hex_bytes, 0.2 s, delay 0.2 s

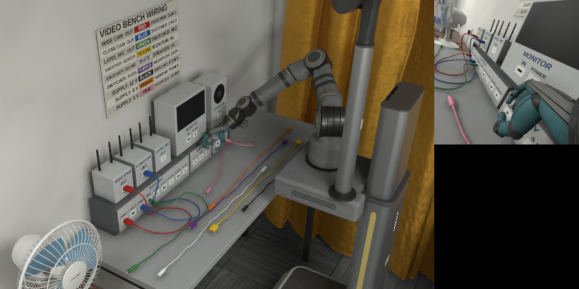R -21 1071 1715, -16 92 -37, -98 -19 -4, 12, tips 15 22 90, 14 57 92, 5 36 62. Base. Camera 1174, 0 52 85, 100 0 0

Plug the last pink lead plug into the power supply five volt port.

8D17C291D7EE8E098BDA5800800800800800800800800800800800800
